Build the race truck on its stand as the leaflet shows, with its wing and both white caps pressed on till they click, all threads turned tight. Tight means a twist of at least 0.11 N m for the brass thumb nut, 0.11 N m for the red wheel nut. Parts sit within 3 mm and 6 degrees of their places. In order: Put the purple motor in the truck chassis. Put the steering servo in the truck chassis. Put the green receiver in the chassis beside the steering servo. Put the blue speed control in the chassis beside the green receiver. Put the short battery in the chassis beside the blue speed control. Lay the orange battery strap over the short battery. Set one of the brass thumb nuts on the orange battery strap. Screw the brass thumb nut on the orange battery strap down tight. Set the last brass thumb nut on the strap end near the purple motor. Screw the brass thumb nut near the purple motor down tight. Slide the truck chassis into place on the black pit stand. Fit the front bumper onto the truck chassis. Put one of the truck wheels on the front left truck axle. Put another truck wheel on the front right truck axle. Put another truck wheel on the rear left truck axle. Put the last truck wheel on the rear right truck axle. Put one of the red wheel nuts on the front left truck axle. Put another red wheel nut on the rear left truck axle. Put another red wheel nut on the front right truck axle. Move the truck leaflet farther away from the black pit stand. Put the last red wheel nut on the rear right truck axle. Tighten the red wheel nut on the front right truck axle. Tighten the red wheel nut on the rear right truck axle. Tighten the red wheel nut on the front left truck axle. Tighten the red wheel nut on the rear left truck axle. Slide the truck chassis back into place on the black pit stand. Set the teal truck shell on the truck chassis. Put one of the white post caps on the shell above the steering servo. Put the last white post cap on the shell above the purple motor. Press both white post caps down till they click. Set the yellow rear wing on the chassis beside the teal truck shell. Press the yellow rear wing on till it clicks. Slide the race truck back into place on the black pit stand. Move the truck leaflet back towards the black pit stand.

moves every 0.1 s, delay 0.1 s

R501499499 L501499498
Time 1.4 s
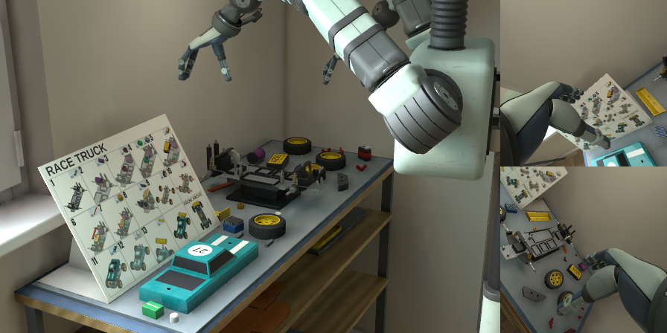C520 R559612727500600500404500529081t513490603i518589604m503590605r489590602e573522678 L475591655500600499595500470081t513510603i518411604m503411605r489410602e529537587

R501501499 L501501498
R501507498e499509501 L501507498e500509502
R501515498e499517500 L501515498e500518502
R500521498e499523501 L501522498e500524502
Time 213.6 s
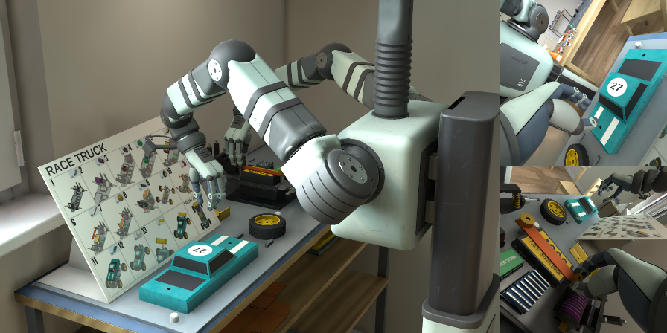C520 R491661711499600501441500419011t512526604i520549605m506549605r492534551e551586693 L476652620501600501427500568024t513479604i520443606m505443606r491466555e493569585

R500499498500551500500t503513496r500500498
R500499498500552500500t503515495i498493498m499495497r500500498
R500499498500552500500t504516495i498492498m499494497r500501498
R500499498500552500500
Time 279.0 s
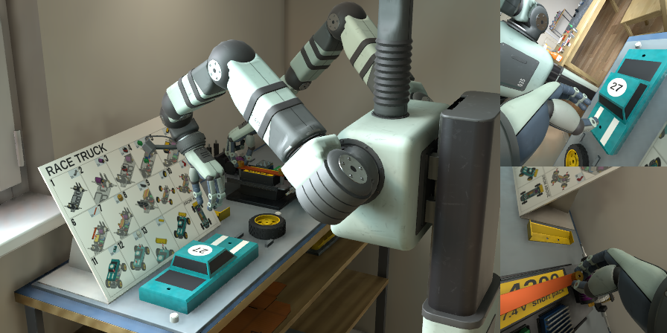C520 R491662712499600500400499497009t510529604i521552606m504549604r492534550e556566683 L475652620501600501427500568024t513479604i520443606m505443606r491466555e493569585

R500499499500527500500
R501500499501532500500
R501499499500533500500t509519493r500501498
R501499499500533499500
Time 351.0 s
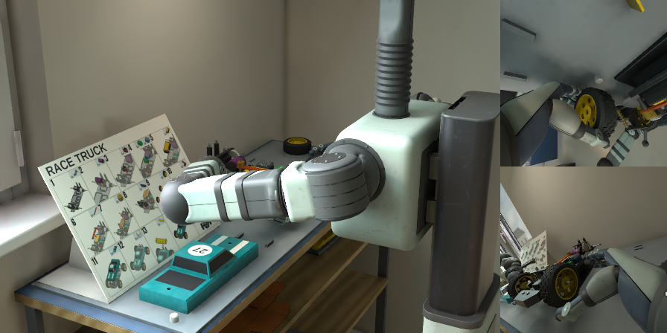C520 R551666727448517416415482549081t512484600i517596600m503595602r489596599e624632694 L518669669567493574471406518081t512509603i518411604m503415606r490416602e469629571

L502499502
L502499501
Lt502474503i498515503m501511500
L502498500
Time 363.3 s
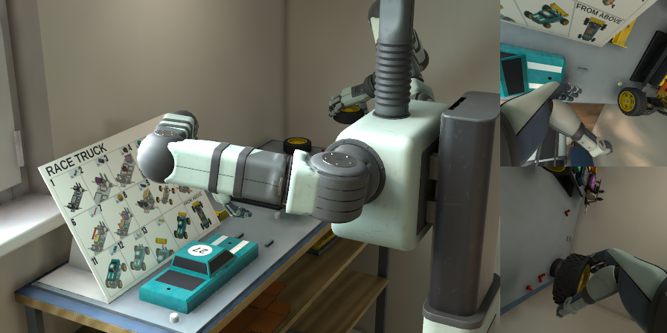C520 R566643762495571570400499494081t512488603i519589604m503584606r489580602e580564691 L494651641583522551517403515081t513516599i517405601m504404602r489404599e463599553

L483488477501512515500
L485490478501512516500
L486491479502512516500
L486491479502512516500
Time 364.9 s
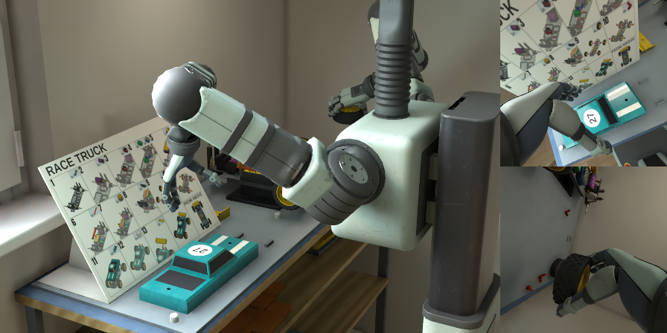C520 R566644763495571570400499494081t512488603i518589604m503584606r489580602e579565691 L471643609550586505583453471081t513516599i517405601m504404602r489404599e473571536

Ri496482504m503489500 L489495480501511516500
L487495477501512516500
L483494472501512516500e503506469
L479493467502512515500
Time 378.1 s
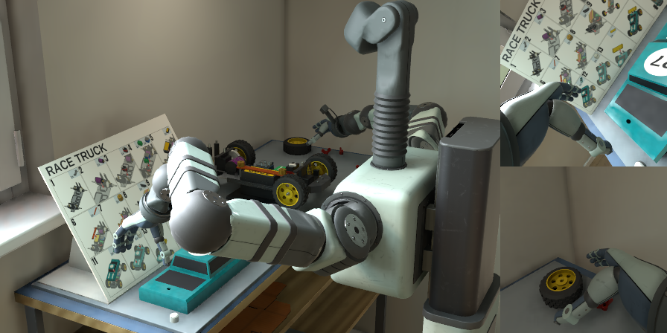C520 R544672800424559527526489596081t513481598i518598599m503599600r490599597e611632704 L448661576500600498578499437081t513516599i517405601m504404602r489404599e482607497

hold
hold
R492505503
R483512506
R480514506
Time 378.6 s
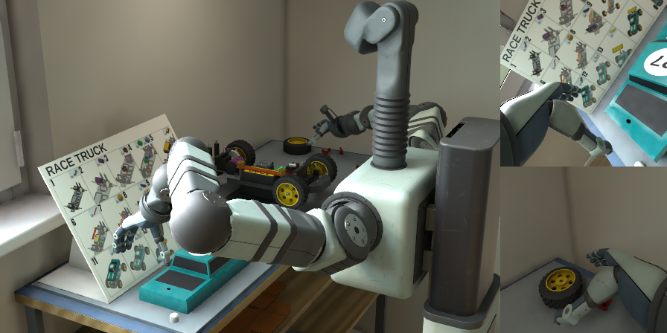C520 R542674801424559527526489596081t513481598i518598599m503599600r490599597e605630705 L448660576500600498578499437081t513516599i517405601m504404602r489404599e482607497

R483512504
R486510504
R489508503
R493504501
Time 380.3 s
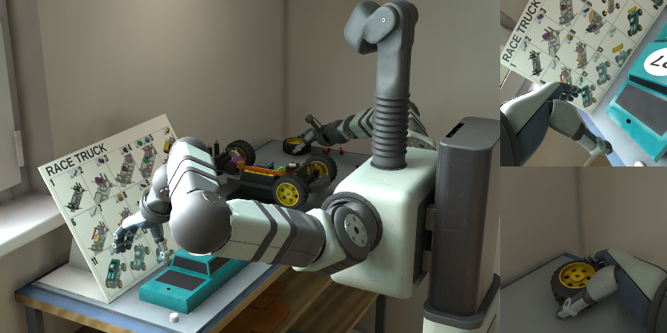C520 R533680804424559527526489596081t512485602i518591604m503588605r490585602e594631707 L448661576500600498578499437081t513516599i517405601m504404602r489404599e482607497

Rt500508503i500496501m500499500r500499500
Rt500521506i499490503m500496501r500499500
Rt500531506i499484504m500492501r500498501
Rt500532504i499482504m500489501r500494501
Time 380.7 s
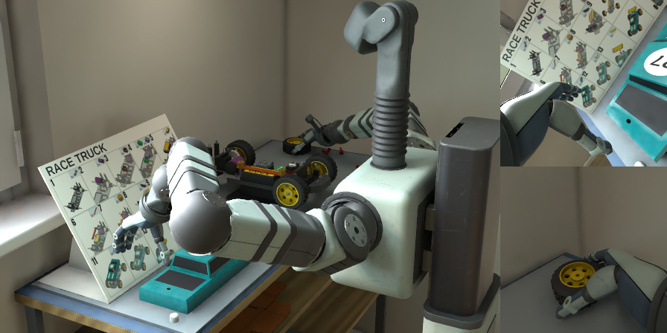C520 R533681804424559527526489596081t513488603i518590604m503588605r490584602e594631707 L448661576500600498578499437081t513516599i517405601m504404602r489404599e482607497

R501497499t499529503i499481504m501488501r500493501
R501493499i499480504
R500484499t498525502m501487500r501493501
R500475499
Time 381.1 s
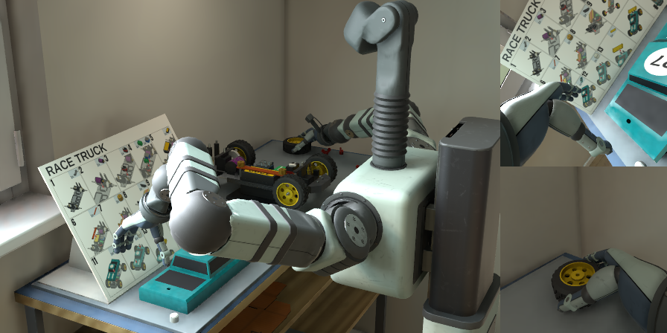C520 R533680804424560527526489596081t513493604i518589604m503588605r489584602e595630707 L448661576500600498578499437081t513516599i517405601m504404602r489404599e482607497

R500471498
R501472498
R501482498
hold
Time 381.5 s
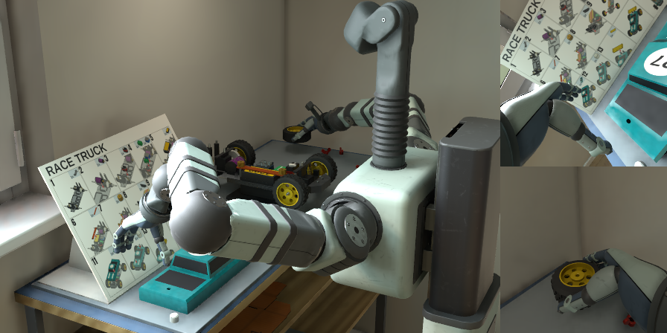C520 R533668804424559527526489596081t513492604i519588605m503587605r489583602e598626706 L448661576500600498578499437081t513516599i517405601m504404602r489404599e482607497

hold
R500499499
R500496498
R498486495501499499500
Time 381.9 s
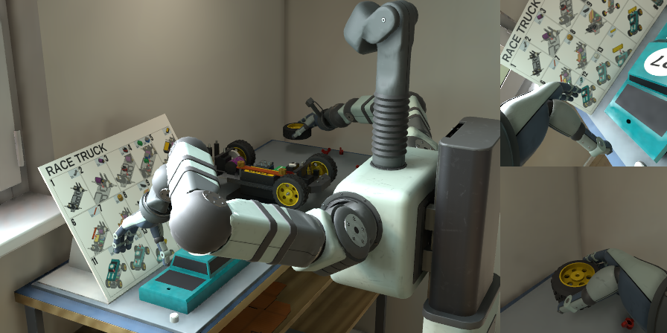C520 R533668804424559527526489596081t513492604i519588605m503587605r489583602e598626706 L448661576500600498578499437081t513516599i517405601m504404602r489404599e482607497

R495473491501499498500
R492460487502498496500
R490451484503497495500
R489448481504497494500
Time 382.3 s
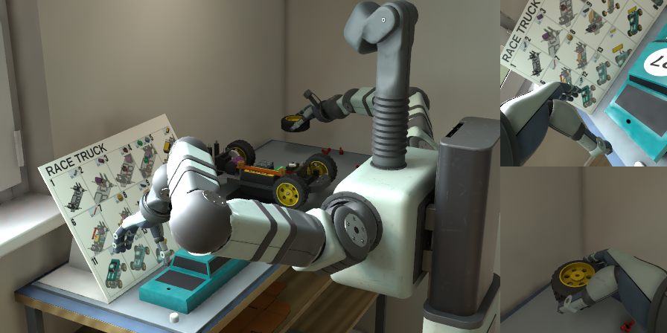C520 R531656800426562527523486596081t513492604i519588605m503587605r489583602e601619705 L448661576500600498578499437081t513516599i517405601m504404602r489404599e482607497

R487451478505496493500t498526503i498483504m501489501
R482456472506494491500
R479463467507493489500
R476473463509493487500
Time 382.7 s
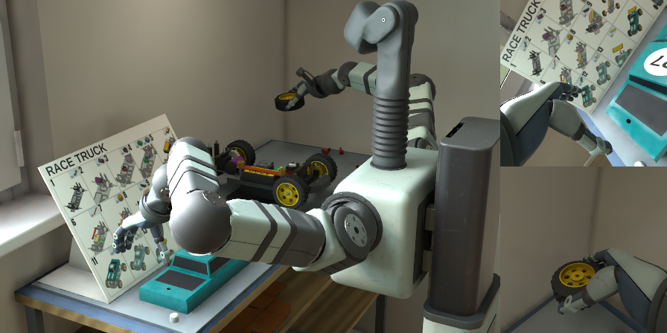C520 R525637790432568527515476596081t511491603i518587605m503586606r489582602e602610701 L448661576500600498578499437081t513516599i517405601m504404602r489404599e482607497

R475483461509492486500
R474492460509492486500
R474496460509492486500
R474498461509491486500
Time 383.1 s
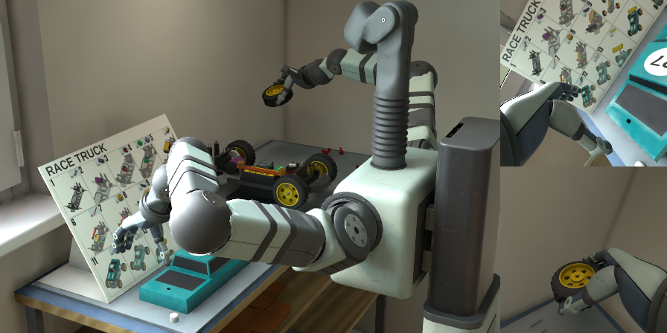C520 R515632775443576530498462593081t511491603i518587605m503586606r489582603e601602698 L448661576500600498578499437081t513516599i517405601m504404602r489404599e482607497

R473497461509491486500
R474498461509491486500
R474499460509491486500
R475499461509492486500
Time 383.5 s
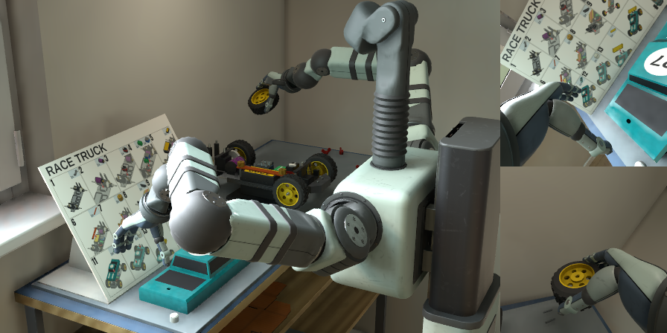C520 R504632759455583534478453585081t511490603i518587605m503586606r489582603e594593694 L448661576500600498578499437081t513516599i517405601m504404602r489404599e482607497

R475498461509492485500
R475498462509492485500
R475499462509491486500
R475499462509491486500
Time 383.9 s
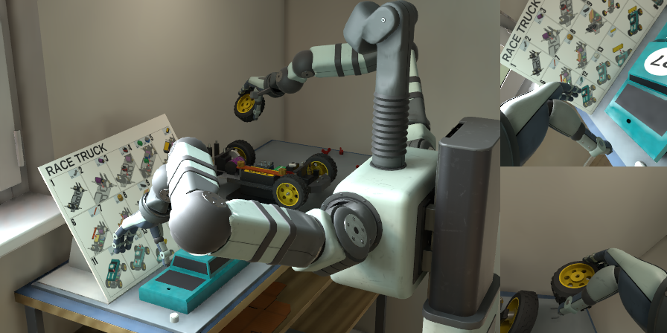C520 R494632743469586541458449575081t511490603i518587605m503586606r489582603e583584687 L448661576500600498578499437081t513516599i517405601m504404602r489404599e482607497

R477499463509492486500t501527504i497485503
R477499464509492486500e470489480
R477499464509491486500e470491480
R477499464509491486500e469491477
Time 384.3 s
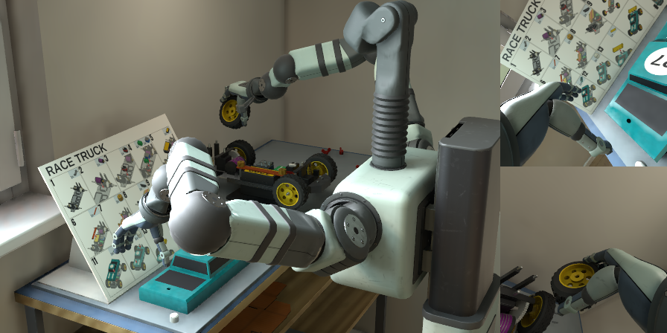C520 R484632728480585549439450562081t512490603i518587605m502586606r489582603e571579678 L448661576500600498578499437081t513516599i517405601m504404602r489404599e482607497

R477500464510492486500e468492475
R476504463510492486500
R476509462509492486500
R476519463508492487500
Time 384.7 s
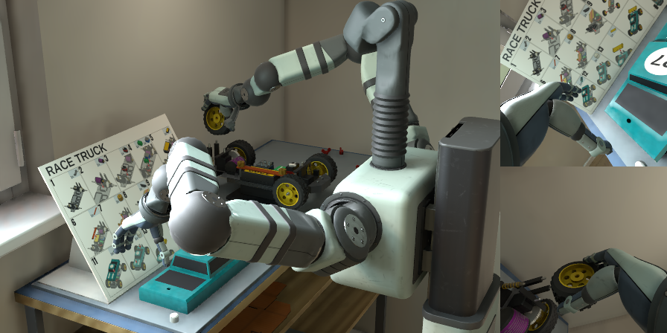C520 R475633715490581558425455548081t512490603i518587605m502586606r489582603e561576670 L448661576500600498578499437081t513516599i517405601m504404602r489404599e482607497

R478529466507493489500
R481539470505495492500t499527503m502491500r502496500
R485543476503497495500
R490543484502498497500
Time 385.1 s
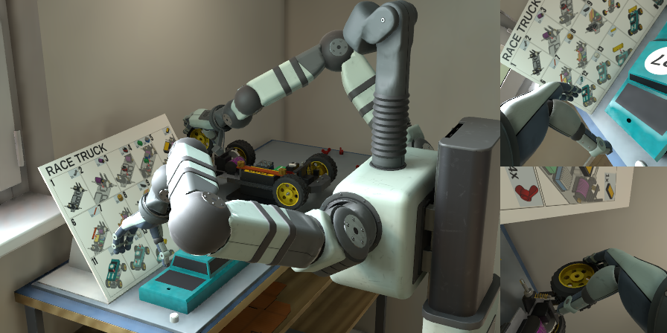C520 R466644700496575566414464536081t512490603i518587605m502586606r489582603e547579660 L448661576500600498578499437081t513516599i517405601m504404602r489404599e482607497

R495540490502499498500
R500534497
R503528502
R504520504
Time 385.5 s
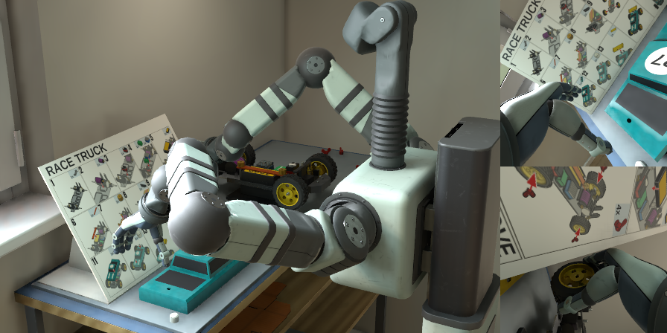C520 R463663695498574568412466534081t512490603i518587605m503585606r490582602e534589657 L448661576500600498578499437081t513516599i517405601m504404602r489404599e482607497

R503515504
R502508502
hold
hold
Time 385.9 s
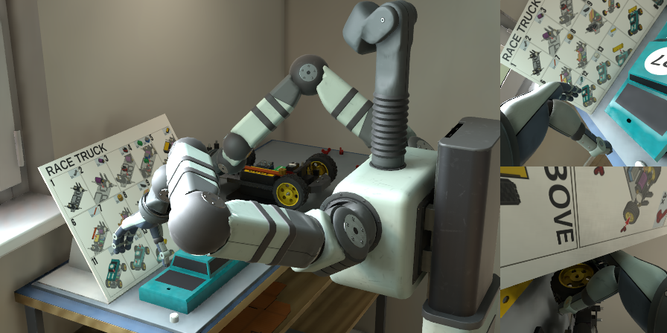C520 R464669697498574567412466534081t512490603i518587605m503585606r490582602e533591658 L448661576500600498578499437081t513516599i517405601m504404602r489404599e482607497

hold
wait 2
R502499502t498526504
hold
hold
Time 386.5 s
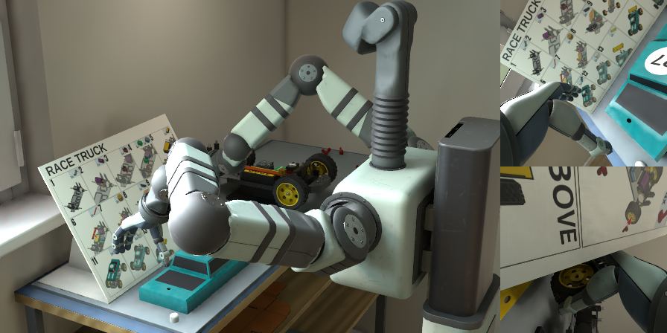C520 R464669697498574567412466534081t512490603i518587605m503585606r490582602e533591658 L448661576500600498578499437081t513516599i517405601m504404602r489404599e482607497

hold
R502500501498499500500e505500509
R503499502496498501500
R504499505496498501500
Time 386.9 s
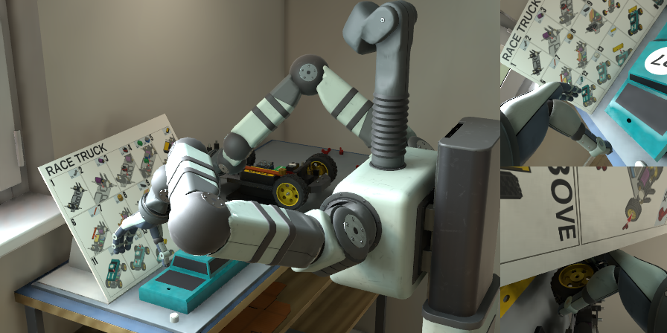C520 R464669697497575566412467534081t511489603i518587605m503585606r490582602e535591661 L448661576500600498578499437081t513516599i517405601m504404602r489404599e482607497

R505499507
R504500505t500526504i497486503m502491501r501496501
hold
hold
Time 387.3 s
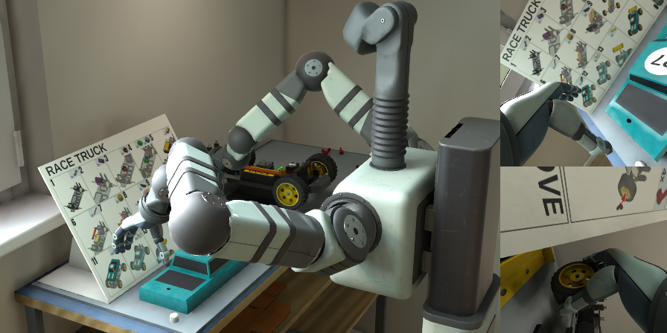C520 R465669699496577564412467534081t511490603i518587605m503586606r490582602e536590663 L448661576500600498578499437081t513516599i517405601m504404602r489404599e482607497

R502499500
R502499501
R504499504
R506499508501500500500
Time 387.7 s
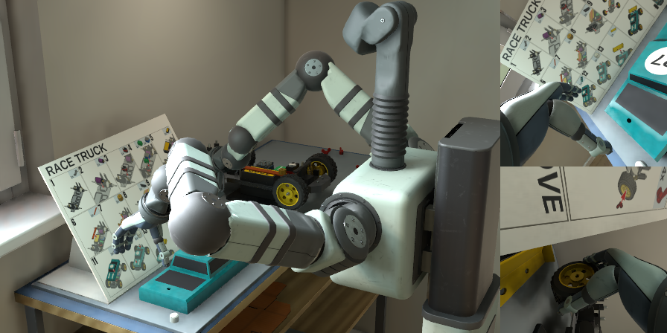C520 R465669699496577564412467533081t512490603i518587605m503586606r490582603e536590663 L448661576500600498578499437081t513516599i517405601m504404602r489404599e482607497

R507499510
R507500510501501500500
R507499510
R506499509
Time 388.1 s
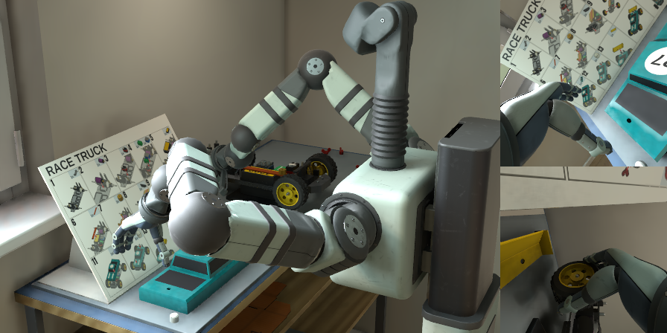C520 R467669704496576565412467534081t512490603i518587605m503586606r490582603e538590665 L448661576500600498578499437081t513516599i517405601m504404602r489404599e482607497

R505499506
hold
hold
hold
Rt498518503i498489502m502492500
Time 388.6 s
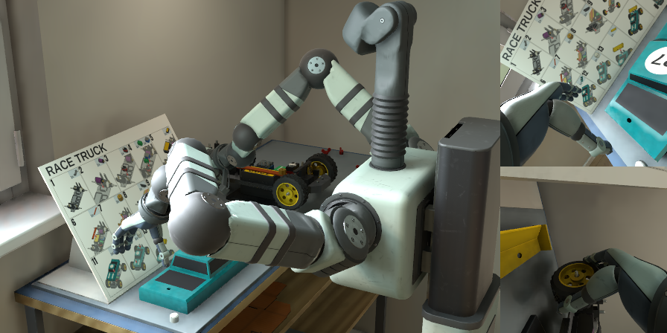C520 R468668705496576565412467533081t513490603i518587605m503586606r490582603e539590666 L448661576500600498578499437081t513516599i517405601m504404602r489404599e482607497

Rt499506501i499496501m501497500r500499500
Rt500499500i500501500m500501500r500501500
hold
Rt499500500m500501500r500501500
Rt499501500i499501500m500501500r500501500
Rt499499498i499502498m500503498r500503500
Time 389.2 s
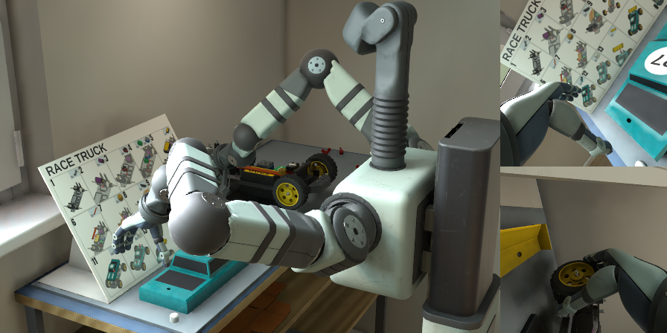C520 R468668705496576565412467534081t514487602i519590604m503588606r489583603e539590666 L448661576500600498578499437081t513516599i517405601m504404602r489404599e482607497

Rt499497497i499506496m500507496r500508499
Rt498497497i499506496r500511496
Rt498497497
Rt498496497i500501500
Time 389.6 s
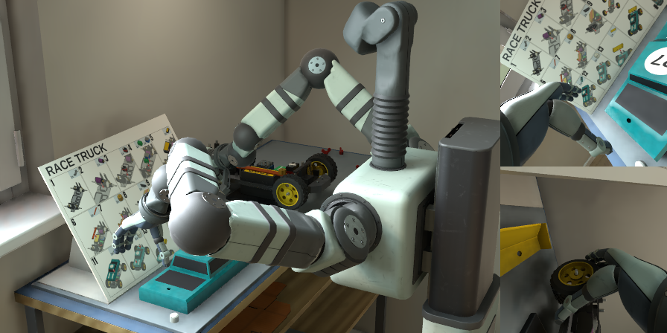C520 R469668705496576565412467534081t512481598i518596600m503595602r489594600e539590666 L448661576500600498578499437081t513516599i517405601m504404602r489404599e482607497

Rt499495497
Rt499494497i500499501
Rt501501501
Rt501506504
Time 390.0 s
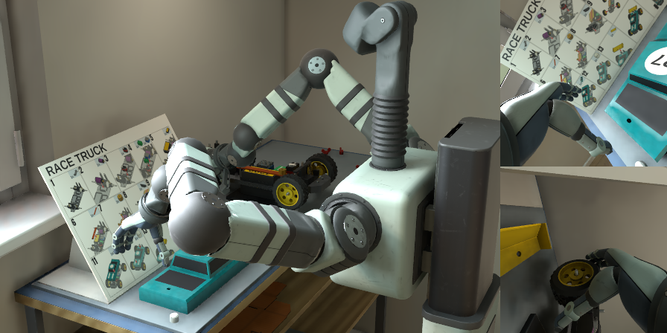C520 R468668705496576565412467534081t511476595i518595601m503595602r489596599e539590666 L448661576500600498578499437081t513516599i517405601m504404602r489404599e482607497

Rt500506504
Rt501505503
hold
hold
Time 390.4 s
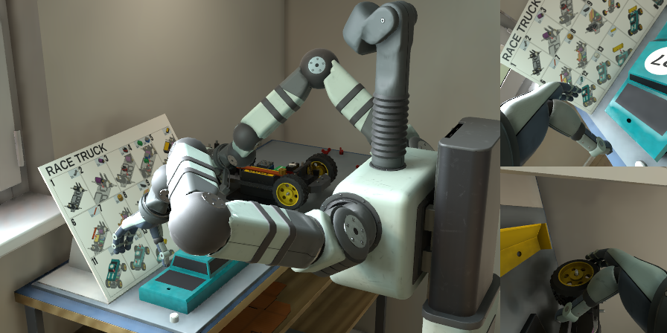C520 R468668705496576565412467534081t512483600i518595601m503595602r489596599e539590666 L448661576500600498578499437081t513516599i517405601m504404602r489404599e482607497

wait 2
R502498498
R502494495
R501488490
R501483485
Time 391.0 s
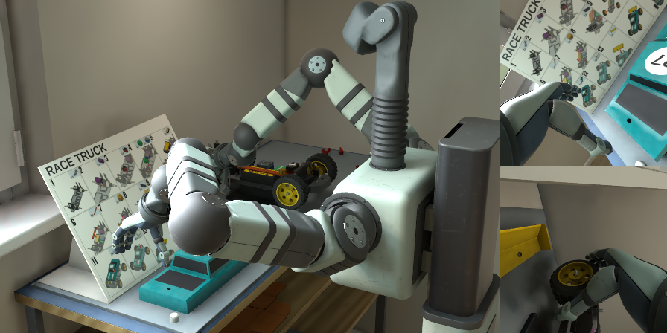C520 R469667704496576565412467534081t513484600i518595601m503595602r489596599e540588665 L448661576500600498578499437081t513516599i517405601m504404602r489404599e482607497

R501481482
R502482483
R502488489
hold
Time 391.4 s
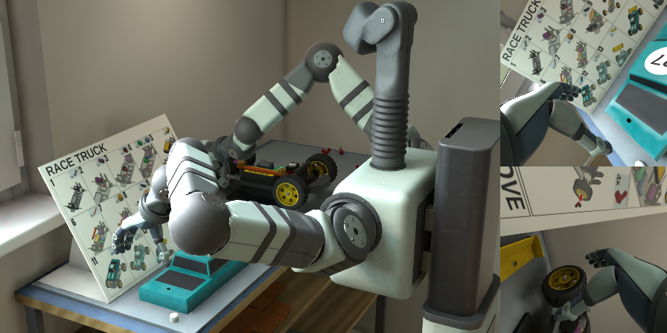C520 R469660697496576565412467534081t513484600i518595601m503595602r489596599e541584660 L448661576500600498578499437081t513516599i517405601m504404602r489404599e482607497

R501499500
hold
hold
Ri500499501r500499500
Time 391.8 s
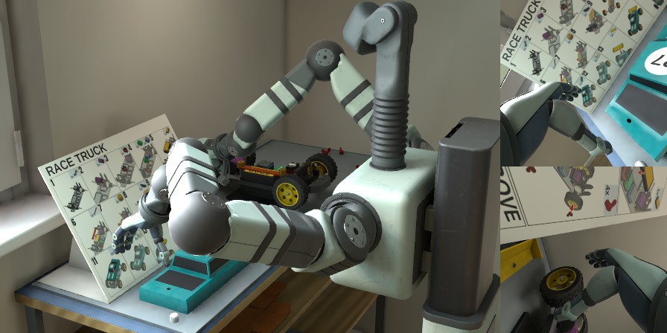C520 R469659696496576565412467534081t513484600i518595601m503595602r489595599e541584660 L448661576500600498578499437081t513516599i517405601m504404602r489404599e482607497

Rt500502501i501497502m501499501r500481503
Rt500504503i502495503m502497502r501455493
Rt500505503i502495503m502495503r502444468
Rr502462458
Rt500503501r502485470
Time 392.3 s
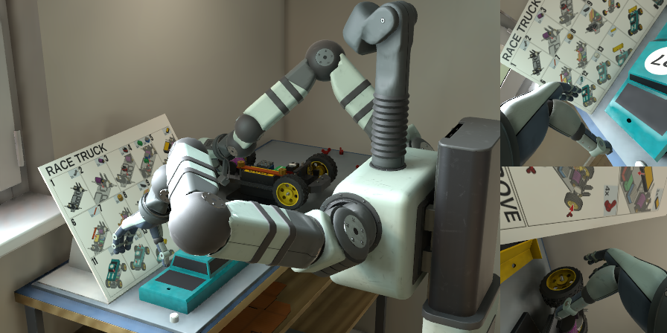C520 R469659696496576565412467534081t513488603i520590604m505592605r490540580e541584660 L448661576500600498578499437081t513516599i517405601m504404602r489404599e482607497

Rr501497488
Rr500499494
Rr500500495
R502496501t500507501i500494501m500497500
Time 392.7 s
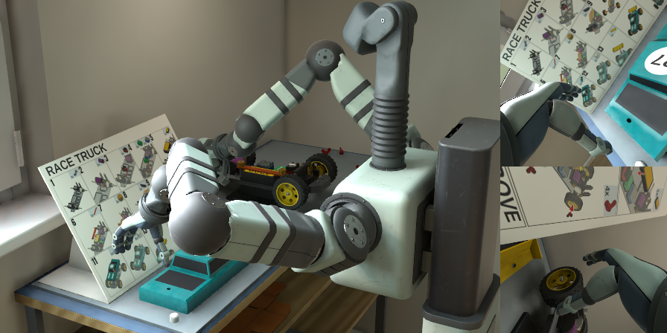C520 R469659696496576565412467534081t513490603i520589604m505590605r492533558e541584660 L448661576500600498578499437081t513516599i517405601m504404602r489404599e482607497

R503485504t500510501i500491501m500494500
R505472506498501501500t500512501i500489501m500491500
R508460509497502501500t500511500i500490500m500490500
R511453513495502501500t500511500i500490500m500489500
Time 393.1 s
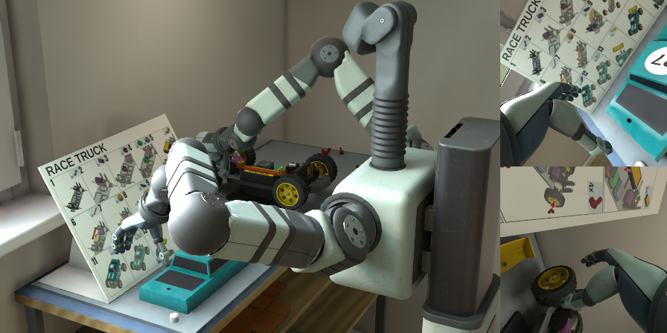C520 R470652698497577564412467535067t513501604i520578605m505582605r492534555e548579661 L448661576500600498578499437081t513516599i517405601m504404602r489404599e482607497

R516455520492503501500t500511500i500490500m500489500
R521462528489505502500t500512500i500489500m500489500e535492520
R526474535487507502500t500512500i500489500m500489500e533499526
R528486540485507502500t500503500i500495500m500489500
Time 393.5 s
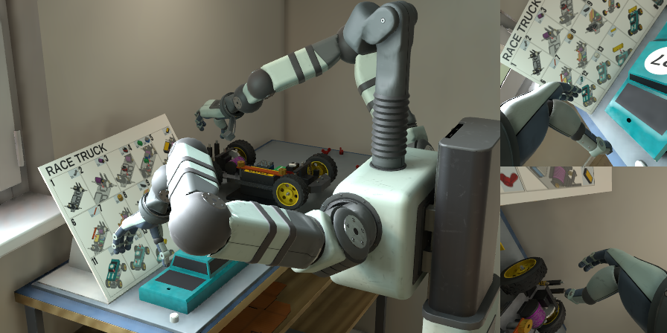C520 R476635707499584555415470543039t513515605i520565605m505568605r492534555e563575668 L448661576500600498578499437081t513516599i517405601m504404602r489404599e482607497

R530495542484508502500t500502500i500495500m500495500
R530498541483508502500t500503500m500495500
R530499539483508503500t500504499i500497499m500498499
R529500539484508503500t500499500i500499500m500499500
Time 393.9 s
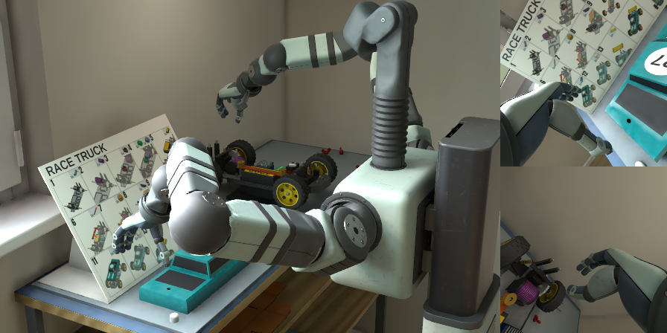C520 R486633721501593537420479557029t513519605i520559605m505561605r492534555e572577676 L448661576500600498578499437081t513516599i517405601m504404602r489404599e482607497

R528503538484507502500t500499500
R527510536485507502500t500509498i500495499m500495499r500500499
R524523533487507502500t500501500i500499500m500498500r500500501
R520535527490505501500i500502500m501500500r500500501
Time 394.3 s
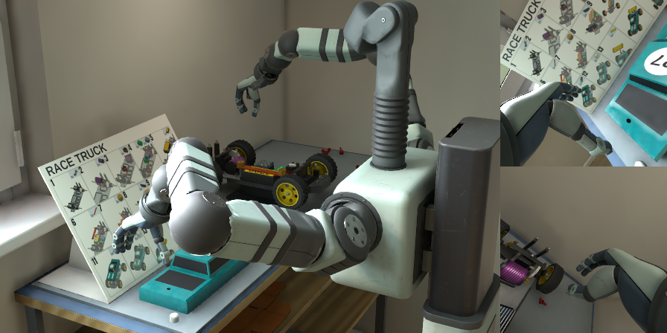C520 R499636739500599511429492570020t513524604i520555605m505557605r492534555e579585686 L448661576500600498578499437081t513516599i517405601m504404602r489404599e482607497

R515544519493503501500t500497501i500503501m500501501
R511547512496502501500i500501500
R508550508
R506548506499501500500e502524517
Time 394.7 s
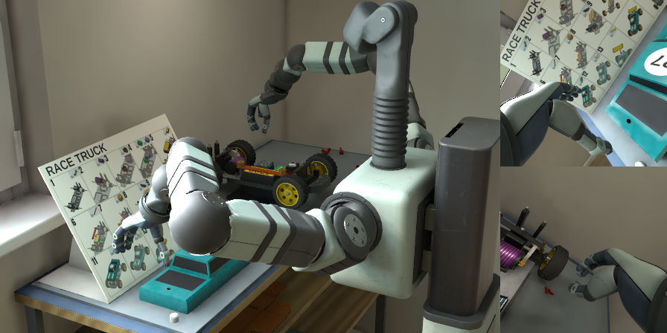C520 R504654746500600502432498573024t513521604i520558605m505558606r492534556e581593694 L448661576500600498578499437081t513516599i517405601m504404602r489404599e482607497

R504540505e500521514
R504529504499501501500
R502514501
R502504499500500500500
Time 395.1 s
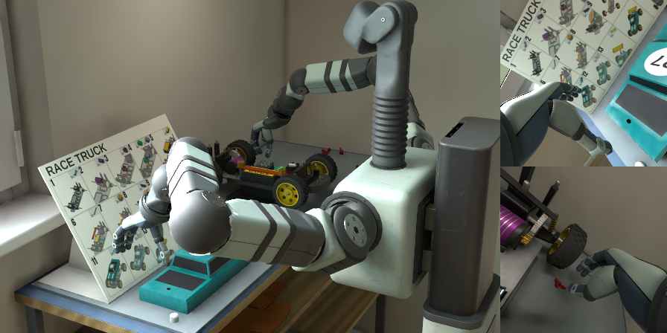C520 R506669749499600500433499574024t513521604i520557605m505557606r492534556e582600698 L448661576500600498578499437081t513516599i517405601m504404602r489404599e482607497

hold
hold
hold
hold
